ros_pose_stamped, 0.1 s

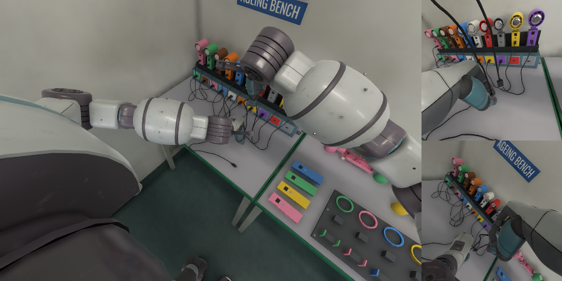R 578 170 310, 2 -5 -100, 98 20 1, 0, tips 24 45 133, 28 61 134, 9 56 79. L 568 175 86, 16 -31 -94, -91 -42 -2, 0, tips 21 -46 153, 25 -68 155, 9 -54 87. Base. Camera 107 39 743, 48 31 -82, 54 -84 0
right_pose: {position: {x: 0.5781, y: 0.1705, z: 0.3102}, orientation: {x: 0.633, y: 0.774, z: -0.012, w: 0.022}}
right_gripper: {position: 0.0000}
right_thumb: {thumb_x: 0.0238, thumb_y: 0.0449, thumb_z: 0.1331}
right_index: {index_x: 0.0285, index_y: 0.0606, index_z: 0.1345}
right_middle: {middle_x: 0.0087, middle_y: 0.0556, middle_z: 0.0785}
left_pose: {position: {x: 0.5684, y: 0.1750, z: 0.0861}, orientation: {x: 0.828, y: -0.533, z: 0.152, w: 0.088}}
left_gripper: {position: 0.0000}
left_thumb: {thumb_x: 0.0213, thumb_y: -0.0462, thumb_z: 0.1528}
left_index: {index_x: 0.0247, index_y: -0.0677, index_z: 0.1548}
left_middle: {middle_x: 0.0090, middle_y: -0.0542, middle_z: 0.0872}
base: {forward: 0.0000, left: 0.0000, turn_left: 0.000}

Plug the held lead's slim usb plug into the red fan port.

right_pose: {position: {x: 0.5751, y: 0.1549, z: 0.2952}, orientation: {x: 0.638, y: 0.770, z: 0.020, w: -0.019}}
right_thumb: {thumb_x: 0.0259, thumb_y: 0.0546, thumb_z: 0.1288}
right_index: {index_x: 0.0306, index_y: 0.0523, index_z: 0.1287}
right_middle: {middle_x: 0.0087, middle_y: 0.0557, middle_z: 0.0784}
left_pose: {position: {x: 0.5757, y: 0.1801, z: 0.0938}, orientation: {x: 0.801, y: -0.585, z: 0.117, w: 0.050}}
left_thumb: {thumb_x: 0.0234, thumb_y: -0.0617, thumb_z: 0.1475}
left_index: {index_x: 0.0275, index_y: -0.0521, index_z: 0.1486}
left_middle: {middle_x: 0.0089, middle_y: -0.0541, middle_z: 0.0832}
base: {forward: 0.0000, left: 0.0001, turn_left: 0.000}
